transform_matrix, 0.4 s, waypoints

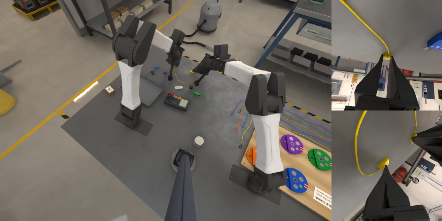R 515 154 19, 38 71 -60, -22 70 68, 0. L 506 276 15, 64 6 -77, -10 100 0, 15. Camera -103 30 626, 42 22 -88, 46 -89 0
right matrix: -0.899 -0.221 0.378 0.515 0.126 0.696 0.707 0.154 -0.419 0.683 -0.598 0.019; gripper: 0.000
left matrix: -0.766 -0.095 0.635 0.506 -0.073 0.995 0.061 0.276 -0.638 0.000 -0.770 0.015; gripper: 0.015

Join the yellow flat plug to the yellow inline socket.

right matrix: -0.901 -0.217 0.376 0.515 0.128 0.695 0.708 0.154 -0.415 0.686 -0.598 0.019
left matrix: -0.815 0.034 0.578 0.499 0.047 0.999 0.009 0.272 -0.577 0.035 -0.816 0.028; gripper: 0.005
